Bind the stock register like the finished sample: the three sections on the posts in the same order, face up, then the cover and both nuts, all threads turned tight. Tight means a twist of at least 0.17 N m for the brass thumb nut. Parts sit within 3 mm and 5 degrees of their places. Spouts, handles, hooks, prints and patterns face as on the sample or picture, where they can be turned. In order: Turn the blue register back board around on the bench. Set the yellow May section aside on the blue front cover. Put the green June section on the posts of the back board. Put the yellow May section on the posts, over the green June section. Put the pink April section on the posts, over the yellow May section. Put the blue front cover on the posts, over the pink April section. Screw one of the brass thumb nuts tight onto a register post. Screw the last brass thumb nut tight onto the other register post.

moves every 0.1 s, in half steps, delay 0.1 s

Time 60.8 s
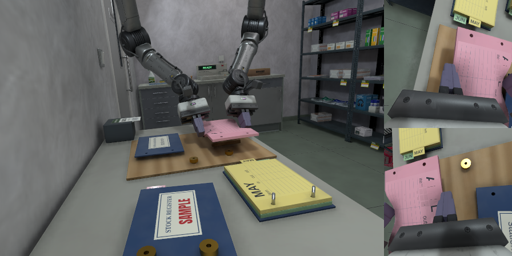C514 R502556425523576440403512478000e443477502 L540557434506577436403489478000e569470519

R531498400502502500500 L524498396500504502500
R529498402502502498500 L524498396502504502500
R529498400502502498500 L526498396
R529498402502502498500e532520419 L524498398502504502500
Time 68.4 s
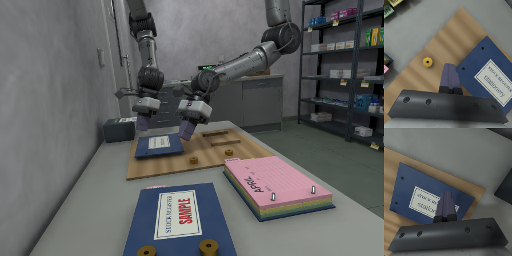C514 R448556453474593474434502575000e450459525 L486556417457582461432500573000e576488465

R477514530504510500500 L476512516500510500500e485502485
R488510517 L487508511500506500500e492500495
Le498500498
hold
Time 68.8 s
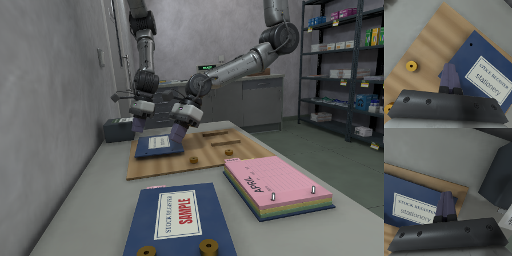C514 R443559461473594479440500580000e450457527 L480559421455582464439501579000e572488461

hold
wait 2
R500506500500502500500 L500506498
R500514500 L500514498502500500500
R500522500 L500520498
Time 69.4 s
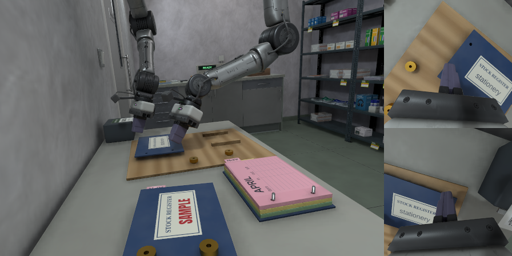C514 R443560461473594480440500580000e450457527 L480559421455582465439501579000e572488461

R502524500 L500522500
R506520503 L496520498
R508514505 L493512493
R506508505 L495506493
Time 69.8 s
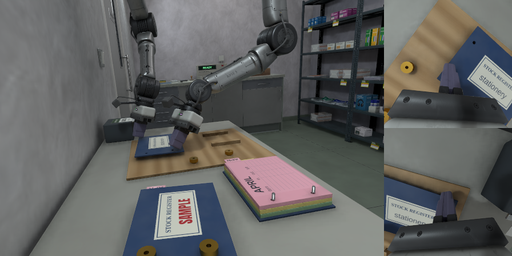C514 R443564461472594480441500581000e451459524 L480563421455582465439500579000e570489460

hold
hold
R506506505502494498500 L496506496
R511506507502488498500 L491506491
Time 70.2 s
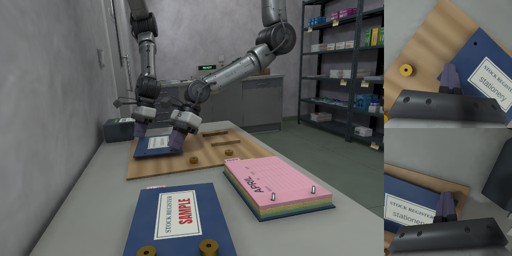C514 R444564462472594480441500580000e451459524 L479563420455582465439500579000e569489460

R523508512502480496500 L481506484
R531506517504474496500 L477504484
R525498512504478496500 L481496488
R512486505500488498500 L492486495500498500500
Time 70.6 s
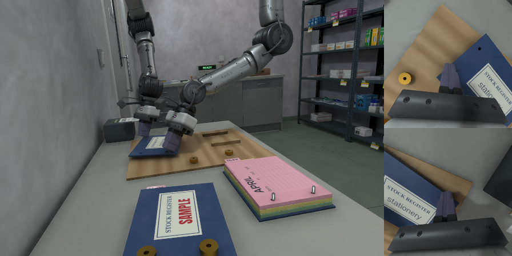C514 R449565464478595478429500571000e448458525 L475563417455582465439500579000e566489457

R501478492494490499500 L502478504500490502500
R494478481490484501500 L511478515500480504500
R488484473486478503500 L516484528499470506500e499500578
R487488469484474503500 L517490532497466508500
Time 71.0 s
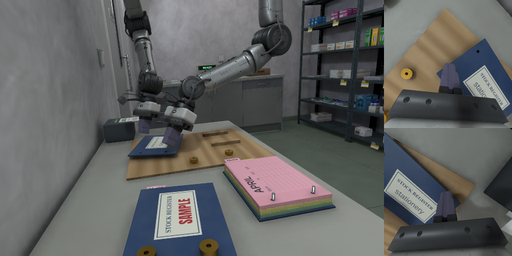C514 R448561462480594472423503564000e444456527 L476559419457581461432499573000e566489461

R487490465482472502500 L519492534497462508500
R485490462482472502500 L521492532499462506500
R487490463480470502500 L521492534499462506500
R487490465480470502500 L523494534497462506500
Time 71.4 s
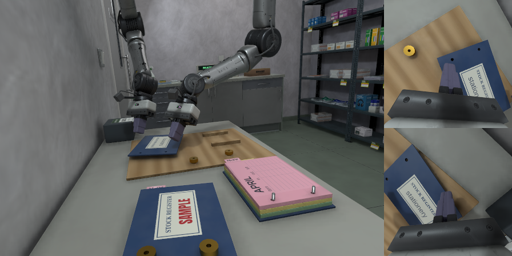C514 R445559454485589457412508547000e437457527 L480557425464579450415495553000e564488478

R487492467482472500500 L523496536497462506500
R487492465482472502500 L523494534499462508500
R487490465482472502500 L521492532499464508500
R489490467482472502500 L523492532499464506500
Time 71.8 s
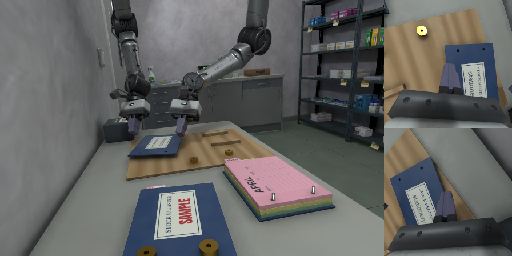C514 R443557447494582443404511526000e430457525 L485556432475577441405490528000e561484493

R490492475486480501500 L516496526500472504500
R494496483490486501500 L509498515498482504500
R497498490 L506500505498492502500
hold
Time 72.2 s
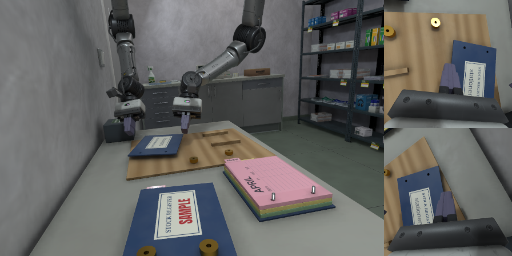C514 R441555443502576435401512511000e428458524 L488555437483576437401488511000e558481502

hold
L500500500
hold
R500508500500498500500 L500508502500498500500
R500518498500496500500 L498516504500496500500
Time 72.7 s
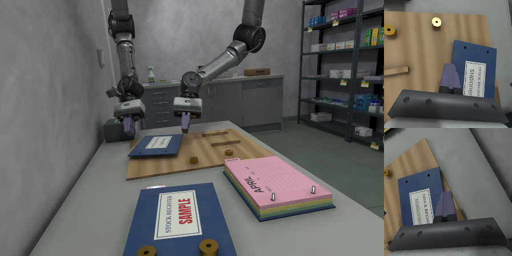C514 R441555442502576435401512511000e427458524 L488555437483576437401488511000e558481502

R502532496500494500500 L498530504500494498500
R506540497 L495538506
R506538497500498498500 L494538503
R508530499 L494530503
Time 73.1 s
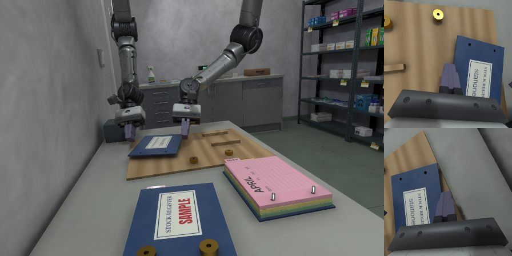C514 R442562442504576435401512508000e431461521 L487562438486576437401488508000e554481500

R508518499 L490520501500498500500
R510510501 L488508501
R510502501 L490502501
R508498499 L494500501
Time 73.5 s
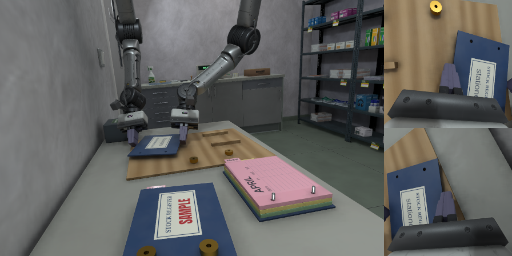C514 R443565441504576435401512508000e436464519 L486565438487576436401488507000e551482497

R508492499 L494494501
R508484501 L494484501
R506474501 L494472499e502492522
R506468501 L494466501e504490524
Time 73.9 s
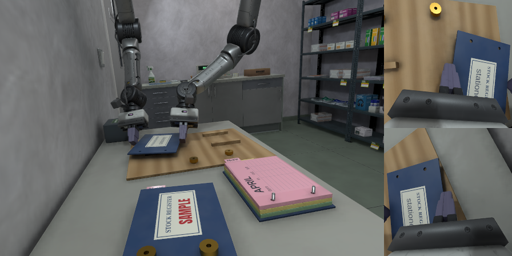C514 R444563442504576435401512508000e435463520 L486563438487576436401489507000e551482498

R504472500 L494470501e504492518
R506480499 L494480499e503494510
hold
L494494499
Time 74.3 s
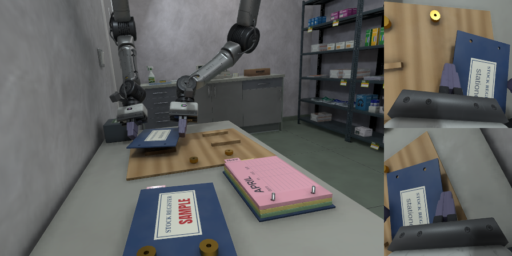C514 R443559442504576435401512508000e429461522 L485559438487576437401489507000e552481502

hold
hold
R508496497 L496496498
R513494493500498498500 L501494494
R524490484 L511490487
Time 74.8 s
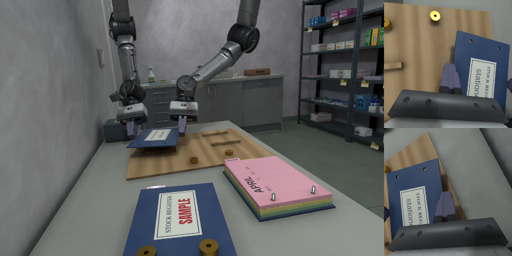C514 R444559441504576435401512508000e429460522 L486559438487576437401489507000e552480502

R535486473500496498500e489510487 L522486478500498502500
R548482458498496498500e486518477 L537482465500496502500
R559482445498494498500e481528464 L548482454500494502500
R570488436500494498500 L559486445500494502500
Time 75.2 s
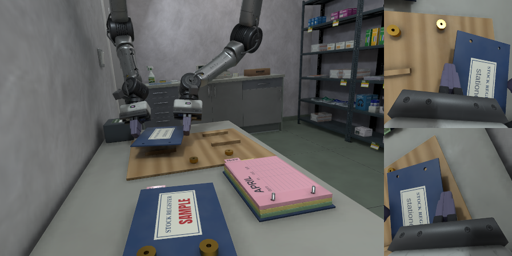C514 R449556436505576436401511506000e426462519 L491556434488576436401489505000e556481502

R579492431500494498500 L566492440500494502500
R583496427500492498500 L570494438500494502500
R583496425500492496500 L570496438500492502500
R581498425500492496500 L570496436500492502500
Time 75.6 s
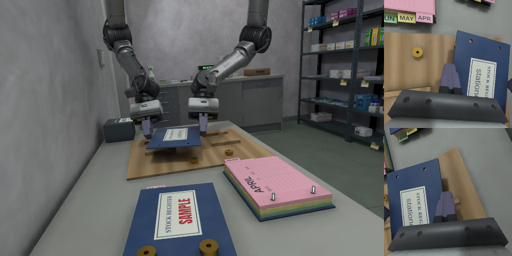C514 R462555423507576436401511501000e424471508 L504555422492576436401489501000e564483498

R583498427500492498500 L570498436500494502500
R585498428500492498500e543540432 L572498436500494502500
R585496426500492498500e546536432 L572498436500494502500
R583496425500492498500e547534428 L570496436500492502500
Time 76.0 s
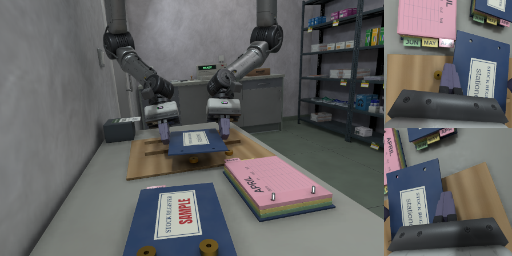C514 R477555407511576436401511496000e430480494 L520555409495577436401489495000e574484491

R583498425500492498500e547532426 L570496436500492502500
R583498427500492498500e549526424 L570496436500494502500
R583498429500492496500e551520424 L570498438500494502500
R579498433500492498500 L566500440498494502500
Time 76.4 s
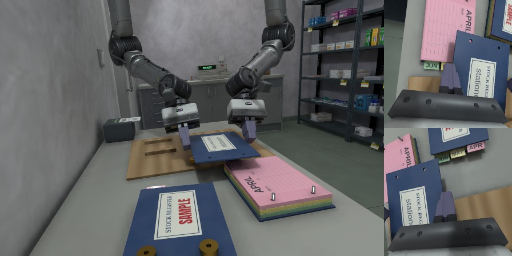C514 R493555392514576437401511491000e439486479 L535555396498577436401489490000e582485483

R572500438500492498500 L559502445498494502500
R565502448500494498500 L553502453500494502500
R557504453500494498500 L546504460
R546504462 L535504467500496502500
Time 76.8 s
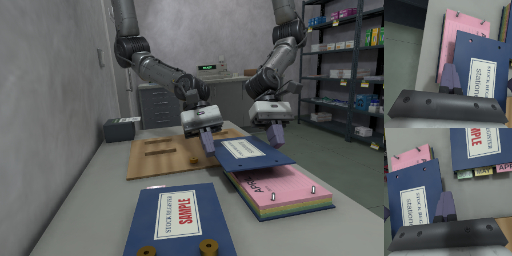C514 R505555380518576438402511486000e448489464 L546555386501576435402489486000e589484476

R537504471500496498500 L527504472
R524502484 L514502483
R515500493 L505500490
R508500499
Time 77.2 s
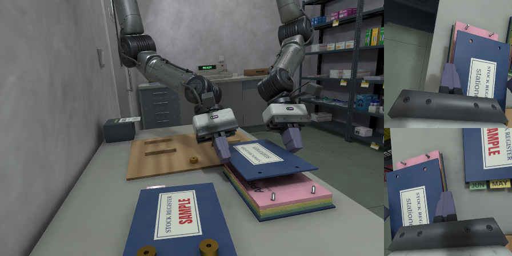C514 R513556372519576438402511483000e454489456 L554556379503576436402489483000e591484471

hold
hold
hold
R507498495 L497500494
R507500489 L497500486
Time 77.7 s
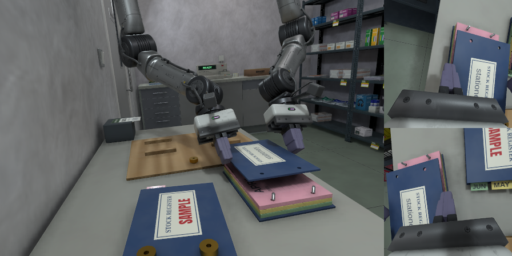C514 R513557372519576438402511483000e454489456 L555557379503576436402489483000e592484471

R510500477 L498500474
R511502467 L501502464
R514504461 L502504460
R513504463 L502502460
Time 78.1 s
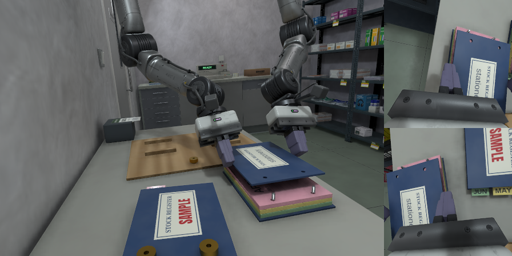C514 R514557367519576438402511483000e455488452 L555557375503576436402489483000e591484467

R511504473 L501502470
R508504483 L498504480
R507504491 L495504489
R506504497 L494506495
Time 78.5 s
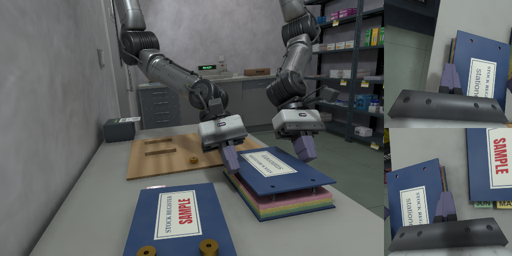C514 R515558361519576438402511483000e458488445 L557558368503576436402489483000e591484461

R506506501 L496508498
R506510503 L494510499
R504514500e514498499 L494512499
R504516500 L494514499
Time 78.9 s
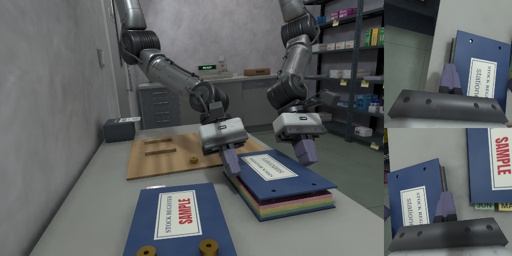C514 R515560361519576438402511483000e459487444 L557560368503576436402489483000e590485460

R506514503 L496512498
R504508502 L494508497
R504502500
hold
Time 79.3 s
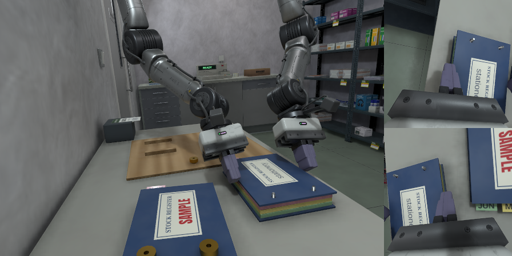C514 R515563361520576438402511483000e461487443 L557563368503576436402489483000e588485459

hold
L496500500
R504498500
R500498500 L500500500
R496498498 L504498500
R492496497 L508496503
R488490497 L512490503e507498511
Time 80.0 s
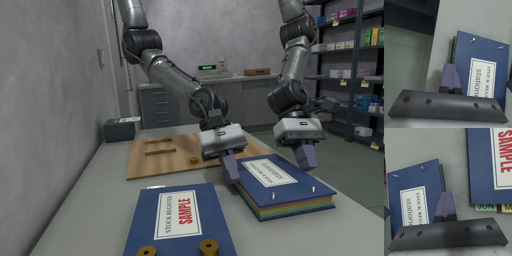C514 R515563360520576438402512483000e460487443 L557563368502576435402488483000e589485459

R488480499 L510480503
R490468501 L508468501
R496460500 L506460501
R496460500 L506458501
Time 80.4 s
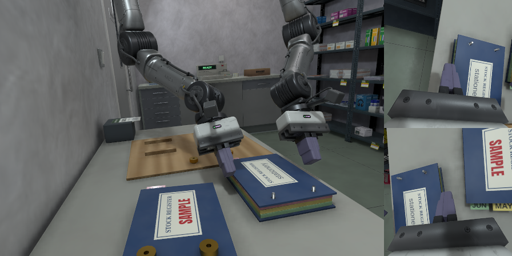C514 R513558360520576438402512483000e456488445 L559558368502576435402488483000e591484461

R498470498 L500470500
R498484500 L500484498
R500494500 L500494500
R500498500
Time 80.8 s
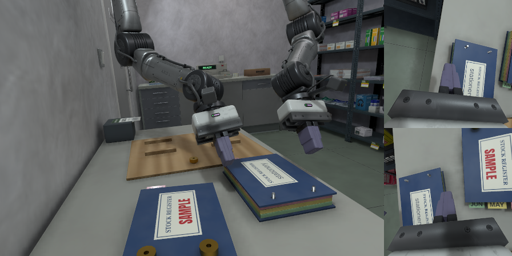C514 R512553360520576438402512483000e453488447 L559553368502576435402488483000e595483462

hold
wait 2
R498500500 L498500498 B500500501
R496500500500502500500 L494500495 B500500502
R492500499 L492500495500502500500 B500500504
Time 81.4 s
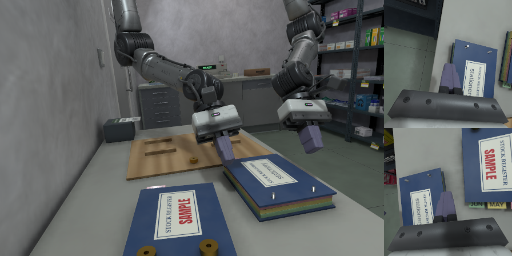C514 R512552360520576438402512483000e453488447 L560553368502576435402488483000e595483462

R490500499500502500500 L492500495 B500500506
R488502497500504500500 L491500493500502500500 B500500508
R486500497 L487500491500504500500 B499500509
R484500497500504500500 L485500491500506500500 B499500511
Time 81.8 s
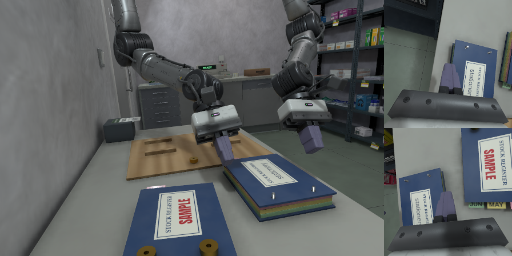C514 R512553360520576438402512484000e453488446 L559553368502576435402488483000e595483463

R482500498500504500500 L483500488500506500500 B499500512
R480500496500506500500 L479500486500504500500 B499500514
R476500494500506500500 L477500484500506500500 B499500515
R472500493500508500500e495500510 L475500486500506500500 B499500517
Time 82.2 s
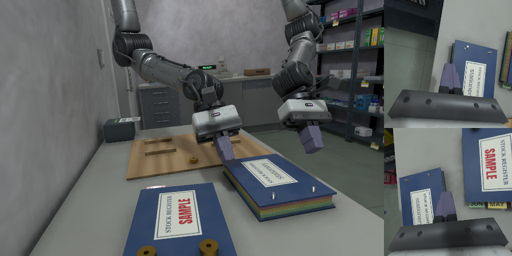C514 R512552360520576438402512483000e452489446 L559553368502576435402488483000e594483463

R472500493500508500500e495502512 L477500484500508500500 B499500518
R474498494500508500500e493502509 L474500481500508500500 B499500519
R470500495500508500500e487502507 L472500481500508500500 B498500520
R466500495500508500500e487500507 L468498479500508502500 B498500521
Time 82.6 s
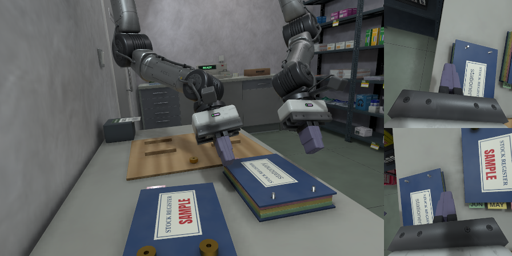C514 R512552360520576438402512484000e452489445 L560553368502576435402489483000e592484464

R464502495500508500500 L470500481500508500500 B498500523
R467500493500508500500 L470500479500510500500 B499500524
R465500491500510500500 L468500477500510500500 B499500524
R463500493500510500500 L466500477500510500500 B498500524
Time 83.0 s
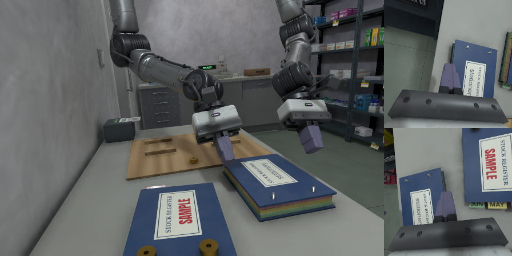C514 R513552360520576438402512483000e450489444 L560553368502576435402488483000e590484466

R462500494500510500500 L464500477500510500500 B498500525
R462500494500510500500 L464500479500510500500 B498501525
R463500493500510500500 L464498475500510500500 B498501526
R463500491500510500500 L466500475500510500500 B498500526
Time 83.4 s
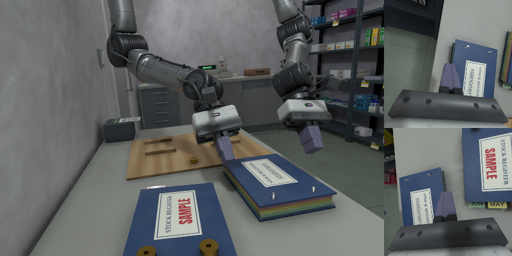C514 R513553360520576439402512483000e449489443 L560553368502576435402488483000e588484467

R459500492500510500500 L462500476500510500500 B498500526
R461500492500510500500 L462500476500510500500e480502476 B498500525
R463500493500510500500 L468498477500510500500 B498500525
R461500492500510500500e489500515 L464500479500510500500 B499501525
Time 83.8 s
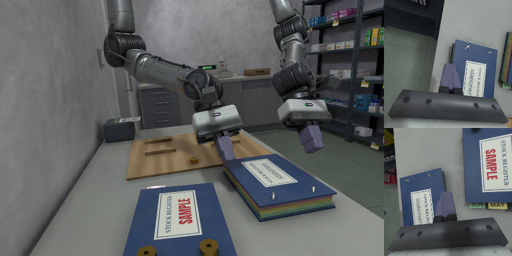C514 R513553360521576439402513483000e447489441 L560552368502576435402488483000e585484468

R463500493500510500500 L466500477500510500500 B499501525
R466500495500510500500 L468500475500508500500 B498500525
R461500490498510500500 L464500477500508502500 B498500524
R463500493500508500500 L464500481500510500500 B498501523
